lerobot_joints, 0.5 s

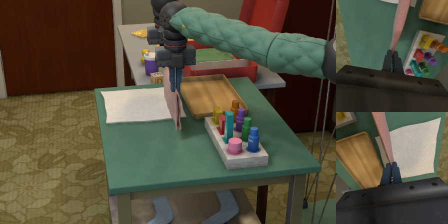R joints 78 29 -103 98 76 -72 -16, 743 -33 168, 0 0 -100, 100 -4 0, 4. L joints 49 38 -63 101 58 -93 -38, 748 168 168, 0 0 -100, -100 3 0, 4. Torso joints 902. Camera 1027 1651 805, -15 -89 -43, -98 18 -1
{"right_j1.pos": 77.8, "right_j2.pos": 29.1, "right_j3.pos": -103.2, "right_j4.pos": 97.6, "right_j5.pos": 75.6, "right_j6.pos": -72.3, "right_j7.pos": -16.0, "right_grip.pos": 4, "left_j1.pos": 48.6, "left_j2.pos": 38.2, "left_j3.pos": -63.4, "left_j4.pos": 100.8, "left_j5.pos": 58.2, "left_j6.pos": -93.5, "left_j7.pos": -38.2, "left_grip.pos": 4, "t1.pos": 902.0}

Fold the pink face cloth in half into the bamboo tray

{"right_j1.pos": 78.1, "right_j2.pos": 39.2, "right_j3.pos": -105.2, "right_j4.pos": 106.4, "right_j5.pos": 73.4, "right_j6.pos": -71.4, "right_j7.pos": -18.2, "right_grip.pos": 1, "left_j1.pos": 47.4, "left_j2.pos": 32.6, "left_j3.pos": -65.5, "left_j4.pos": 105.1, "left_j5.pos": 55.3, "left_j6.pos": -96.9, "left_j7.pos": -27.9, "left_grip.pos": 1, "t1.pos": 901.2}
